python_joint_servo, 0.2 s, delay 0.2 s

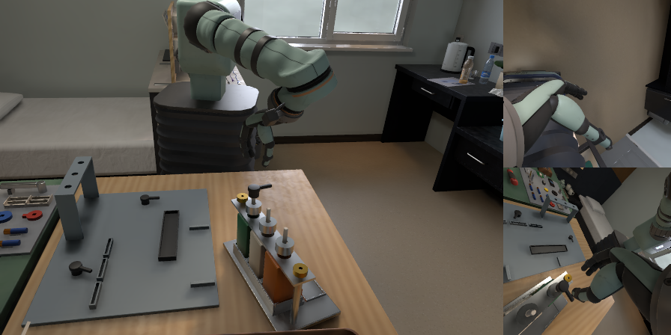R joints 42 100 -64 51 -129 156 -61, 206 -675 1151, 0 -1 -100, -71 70 -1, 34, tips 12 16 104, 20 62 105, 5 62 105. L joints -48 27 -19 103 98 -8 71, 145 240 812, 82 -57 -10, -7 -27 96, 81, tips 13 10 103, 18 -89 104, 3 -90 105. Torso joints 395. Base. Camera 246 -1308 1469, -7 88 -47, 99 10 4
right.servo_j([0.725, 1.741, -1.112, 0.885, -2.251, 2.724, -1.062])
right.gripper.move(0.034)
right.move_thumb(0.012, 0.016, 0.104)
right.move_index(0.020, 0.062, 0.105)
right.move_middle(0.005, 0.062, 0.105)
left.servo_j([-0.833, 0.475, -0.336, 1.804, 1.709, -0.148, 1.239])
left.gripper.move(0.081)
left.move_thumb(0.013, 0.010, 0.103)
left.move_index(0.018, -0.089, 0.104)
left.move_middle(0.003, -0.090, 0.105)
torso.move(0.395)
base.move(0.000, 0.000, 0.000)

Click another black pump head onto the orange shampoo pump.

right.servo_j([0.713, 1.749, -1.102, 0.899, -2.237, 2.715, -1.047])
right.move_middle(0.006, 0.062, 0.105)
left.servo_j([-0.837, 0.466, -0.325, 1.802, 1.725, -0.162, 1.224])
base.move(-0.001, 0.002, -0.022)
